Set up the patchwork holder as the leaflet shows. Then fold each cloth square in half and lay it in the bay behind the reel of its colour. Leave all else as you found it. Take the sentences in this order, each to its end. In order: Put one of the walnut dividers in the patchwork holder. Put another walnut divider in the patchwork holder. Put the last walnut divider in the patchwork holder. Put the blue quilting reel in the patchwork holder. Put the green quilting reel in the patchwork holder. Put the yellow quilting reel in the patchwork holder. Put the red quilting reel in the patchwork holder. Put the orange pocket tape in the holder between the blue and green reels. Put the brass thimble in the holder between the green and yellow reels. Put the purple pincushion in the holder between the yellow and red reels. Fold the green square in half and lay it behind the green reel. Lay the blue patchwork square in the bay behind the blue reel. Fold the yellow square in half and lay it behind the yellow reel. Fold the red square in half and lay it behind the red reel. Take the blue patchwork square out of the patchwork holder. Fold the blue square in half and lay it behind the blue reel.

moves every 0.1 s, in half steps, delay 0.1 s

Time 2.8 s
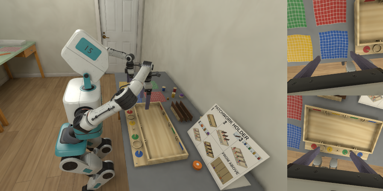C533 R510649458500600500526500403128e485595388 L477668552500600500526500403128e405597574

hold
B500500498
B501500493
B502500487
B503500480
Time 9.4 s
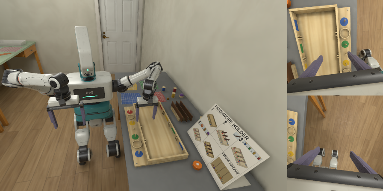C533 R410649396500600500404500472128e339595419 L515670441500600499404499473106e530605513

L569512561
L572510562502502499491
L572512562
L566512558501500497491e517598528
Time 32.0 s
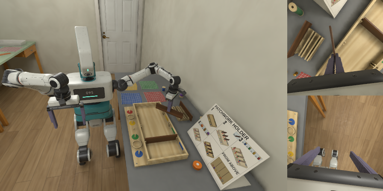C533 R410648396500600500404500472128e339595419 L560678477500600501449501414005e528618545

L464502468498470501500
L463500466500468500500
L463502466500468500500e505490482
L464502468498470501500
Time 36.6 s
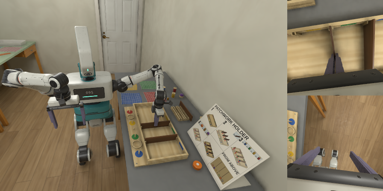C533 R410649396500600500404500472128e339594418 L535696454500600500522500402011e533616529

L500500500
hold
hold
L500476500
L500454500e488476503
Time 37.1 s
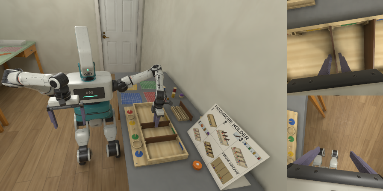C533 R410648396500600500404500472128e339594418 L535696455500600500522500402030e533616529

L503442503500504500500
L510444507500508500500
L523460516500516500500
L534480527502524499500
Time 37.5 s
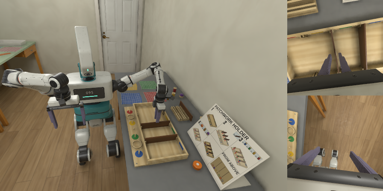C533 R410649396500600500404500472128e339594418 L536683455500600500518500402030e531612530

L543494531502530499500
L545498532500532500500
L545498532500532500500
L543500533502532499500
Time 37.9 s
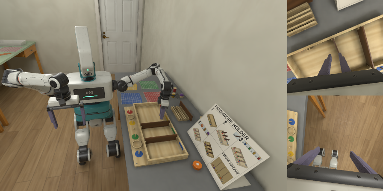C533 R410648396500600500404500472128e339595418 L546682462500600499495499400030e531616535

L543500533502532499500
L545498532502530499500
L545498532500530500500
L545498532500532500500
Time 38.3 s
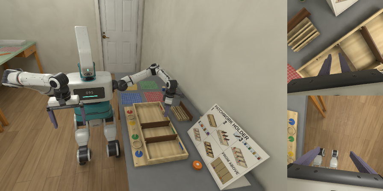C533 R410649396500600500404500472128e339595418 L557681470499600500469500405030e530618540

L545498532501532497500
L543500533501532497500
L543500533500532500500
L545498532500532500500
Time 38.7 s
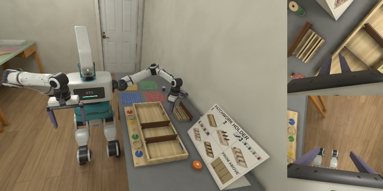C533 R410649396500600500404500472128e339595418 L567681477500600500446499416030e530619542

L545498532502532499500
L545498532502532499500
L547500536500532500500
L549502537499532498500
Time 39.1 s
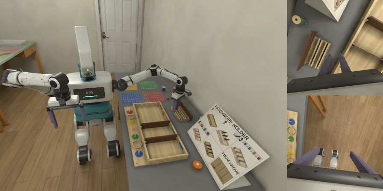C533 R410649396500600500404500472128e339595418 L576681484499600500430499429030e530621542

L555502539501532497500
L558502542502532499500
L557504545500532500500
L559504544499532498500
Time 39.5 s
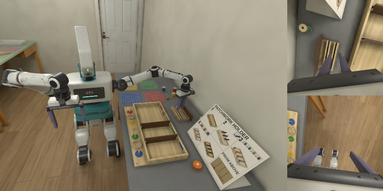C533 R410649396500600500404500472128e339595418 L588681492499600500415499448030e532624541

L559502544501532497500
L556506543502532499500
L550516539502528499500
L543528531501522497500
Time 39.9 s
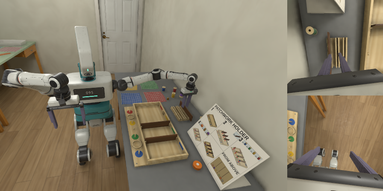C533 R410649396500600500404500472128e339594418 L601683503499600500404499472030e536630535

L528544518501514497500
L512554508
L503550501
L500536500
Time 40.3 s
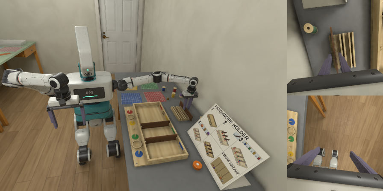C533 R410648396500600500404500472128e339595418 L605694506500600500402500478030e536633535

L500518500
hold
hold
hold
L500500500500502500470
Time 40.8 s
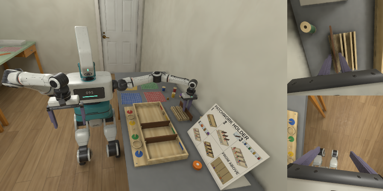C533 R410649396500600500404500472128e339594418 L605696506500600500402500478030e536633535

hold
hold
hold
hold
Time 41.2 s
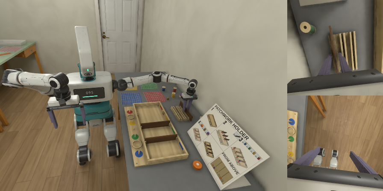C533 R410649396500600500404500472128e339594418 L605696506500600500402500479030e536633535

hold
hold
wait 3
L500478500
L499456498
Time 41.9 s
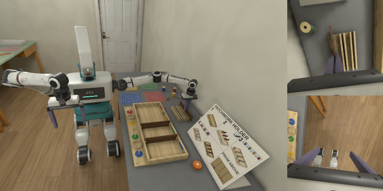C533 R410649396500600500404500472128e339594418 L605696506500600500402500479005e536633535

L496440500500498500500e499486494
L488436497500496500500e498474496
L470448492500488500500e483466521
L449468490500480500500e473458543
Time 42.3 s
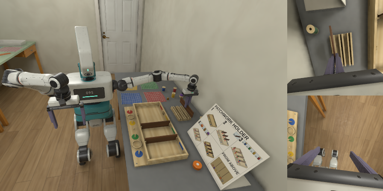C533 R410649396500600500404500472128e339595419 L603683505500600500403500476005e535628536

L432482489498474501500e465458555
L421490485498470501500
L418494484499470503500
L421496485499470503500
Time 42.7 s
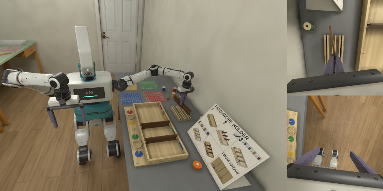C533 R410648396500600500404500472128e339594418 L590679503501600500409501460005e529621546

L431498487499468503500
L441498487499468503500
L450498487499470503500
L453500488500470500500
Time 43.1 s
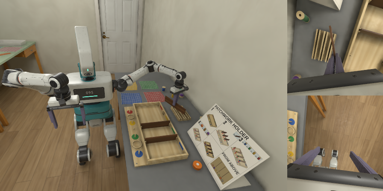C533 R410649396500600500404500472128e339594418 L575679500500600500421500439005e522616553

L456500489500470500500
L456498489501470502500
L456500489499470503500
L456500489498470501500e483492512
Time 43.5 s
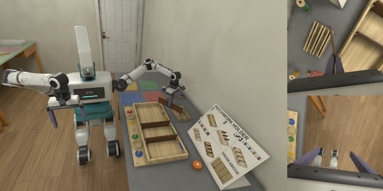C533 R410649396500600500404500472128e339594418 L565679497500600501437501422005e518613556

L456498489500468500500e485492511
L455498487500468500500
L455500487500470500500
L456500489500470500500
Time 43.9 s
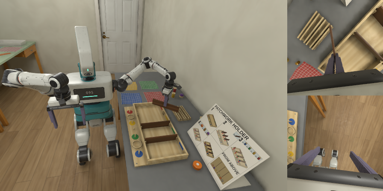C533 R410648396500600500404500472128e339594418 L554679495501600500460501408005e513610559

L456500489499470503500
L456500489499470503500
L456500489500468500500e487494506
L456500489500468500500e490498507
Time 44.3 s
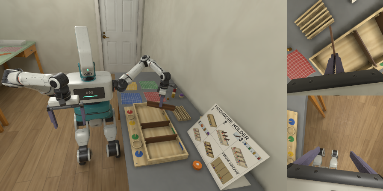C533 R410649396500600500404500472128e339594418 L545679493500600500479500402005e511607559

L456500489500470500500e494502507
L456498489500470500500e499508507
L456500489498470501500e498506505
L458502488499470503500e500506504
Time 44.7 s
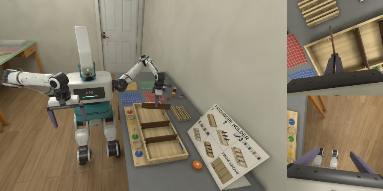C533 R410649396500600500404500472128e339595419 L534679490501600500506500400005e509608561

L465514491501476502500e510514502
L478528495500486500500e512518501
L490534498498494501500
L497532499
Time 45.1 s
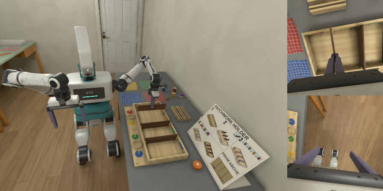C533 R410648396500600500404500472128e339595419 L528682489500600500520500402005e510610561

L500520500
hold
hold
L500500500500498500500
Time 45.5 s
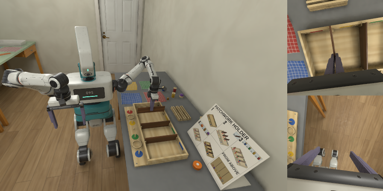C533 R410649396500600500404500472128e339595419 L527686489500600500521500402005e511611562

L498502501
L499506503
L501506502
L500508500
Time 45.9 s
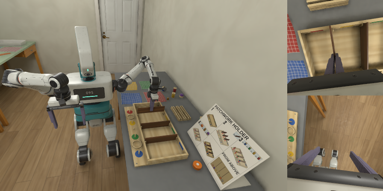C533 R410649396500600500404500472128e339595419 L527687489500600500522500402005e511611562

L499510498
L500510500
L500510500
hold
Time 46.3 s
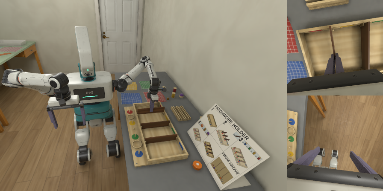C533 R410649396500600500404500472128e339595419 L527689489500600500522500402005e511611561

hold
hold
L500508500
L500514500
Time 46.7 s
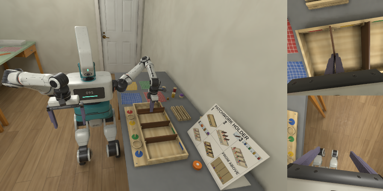C533 R410648396500600500404500472128e339595419 L527691489500600500522500402005e511611561

L500518500
L500518500
L500516500
L500514500
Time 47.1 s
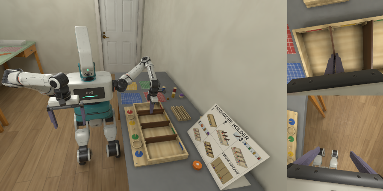C533 R410649396500600500404500472128e339595419 L527694489500600500522500402005e512611561

L500512500
L500510500
hold
hold
